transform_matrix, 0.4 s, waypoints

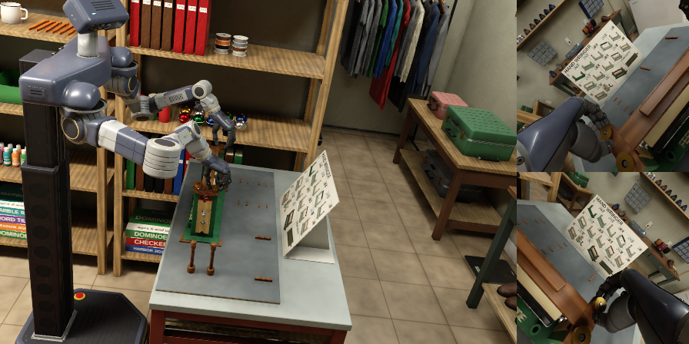R 480 -34 233, 0 0 -100, 97 24 0, 22, tips 15 27 125, 24 64 126, 6 63 126, -10 40 66, -22 39 60. L 480 315 235, 1 0 -100, -96 28 -1, 23, tips 15 -26 124, 24 -64 126, 6 -64 125, -10 -40 66, -21 -39 59. Base. Camera 512 -1580 1114, 6 89 -46, 99 0 14
right matrix: -0.236 0.972 0.004 0.480 0.972 0.236 0.001 -0.034 0.001 0.004 -1.000 0.233; gripper: 0.022; thumb: 0.015 0.027 0.125; index: 0.024 0.064 0.126; middle: 0.006 0.063 0.126; ring: -0.010 0.040 0.066; little: -0.022 0.039 0.060
left matrix: -0.276 -0.961 0.007 0.480 -0.961 0.276 0.001 0.315 -0.003 -0.006 -1.000 0.235; gripper: 0.023; thumb: 0.015 -0.026 0.124; index: 0.024 -0.064 0.126; middle: 0.006 -0.064 0.125; ring: -0.010 -0.040 0.066; little: -0.021 -0.039 0.059
base: 0.000 0.000 0.000

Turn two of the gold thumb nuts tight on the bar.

right matrix: -0.236 0.972 0.003 0.479 0.972 0.236 0.001 -0.033 0.001 0.004 -1.000 0.233; gripper: 0.003; thumb: 0.018 0.055 0.115; index: 0.022 0.052 0.121; middle: 0.005 0.049 0.119; ring: -0.010 0.040 0.061; little: -0.020 0.040 0.055
left matrix: -0.277 -0.961 0.007 0.479 -0.961 0.277 0.002 0.315 -0.003 -0.006 -1.000 0.234; gripper: 0.003; thumb: 0.019 -0.062 0.109; index: 0.021 -0.050 0.119; middle: 0.005 -0.050 0.118; ring: -0.010 -0.040 0.062; little: -0.021 -0.039 0.056
